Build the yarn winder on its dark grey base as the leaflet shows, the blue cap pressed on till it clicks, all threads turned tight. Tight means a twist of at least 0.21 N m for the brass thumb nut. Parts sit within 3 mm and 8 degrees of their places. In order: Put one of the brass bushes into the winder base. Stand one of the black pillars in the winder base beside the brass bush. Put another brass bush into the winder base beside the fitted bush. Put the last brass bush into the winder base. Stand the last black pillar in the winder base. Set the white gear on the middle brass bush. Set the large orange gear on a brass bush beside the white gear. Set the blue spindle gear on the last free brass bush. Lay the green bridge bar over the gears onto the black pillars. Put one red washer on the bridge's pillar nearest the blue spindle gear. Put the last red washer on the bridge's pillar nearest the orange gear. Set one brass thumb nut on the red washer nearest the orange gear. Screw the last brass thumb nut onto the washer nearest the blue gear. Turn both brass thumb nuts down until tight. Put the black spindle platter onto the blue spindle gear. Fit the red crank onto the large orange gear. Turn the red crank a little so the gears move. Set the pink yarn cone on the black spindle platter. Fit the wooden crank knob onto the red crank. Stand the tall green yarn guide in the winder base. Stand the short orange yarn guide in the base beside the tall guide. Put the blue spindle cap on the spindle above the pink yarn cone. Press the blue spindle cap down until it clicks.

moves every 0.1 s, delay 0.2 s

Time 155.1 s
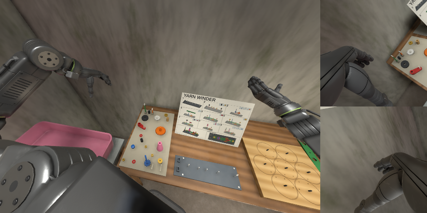C546 R621574339551493586414488550081t513490603i518589604m503590605r489590602l476588586e619582215 L433573347500600500451500413081t513510603i518411604m503410605r489410602l476412586e381563274

R576599392462534556500e490504432
R557587393462526541500e489499442
R540573396463519533500e490494450
R524557400465512529500e491489457
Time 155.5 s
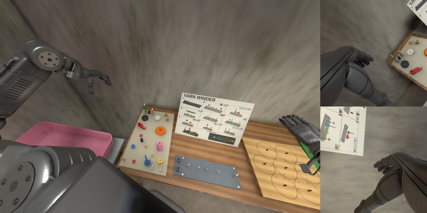C546 R649609306558564551459469586081t513490603i518589604m503590605r489590602l476588586e617584192 L434573348500600500451500413081t513510603i518411604m503410605r489410602l476412586e381563275

R510542407469506527500e492485462
R499527416473500525500e493483468
R491516427478496524500e495481473
R486506438482493522500
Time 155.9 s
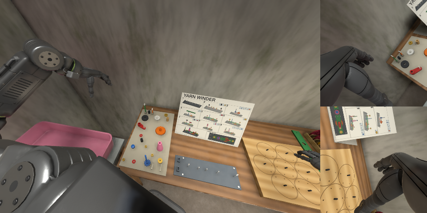C546 R654626275538591519474491596081t513490603i518589604m503590605r489590602l476588586e614580179 L434573348500600500451500413081t513510603i518411604m503410605r489410602l476412586e381563275

R483498449485492520500
R482492458489491518500e499482487
R482489467492491516500e500482490
R484488474494491514500e501483493
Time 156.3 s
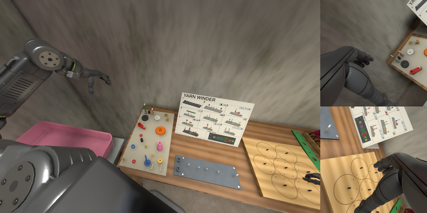C546 R649627258516599505468501595081t513490603i518589604m503590605r489590602l476588586e613575173 L434573348500600500451500413081t513510603i518411604m503410605r489410602l476412586e381563275

R486489480496492511500e501486495
R489491486497493508500e501489497
R492493491498495506500e501493499
Re501495500
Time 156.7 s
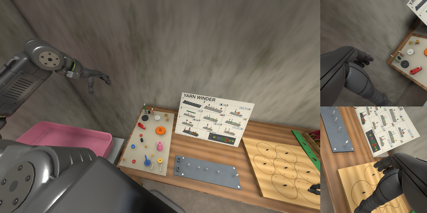C546 R644624251503600501459500591081t513490603i518589604m503590605r489590602l476588586e613570170 L434573348500600500451500413081t513510603i518411604m503410605r489410602l476412586e381563275

hold
hold
hold
hold
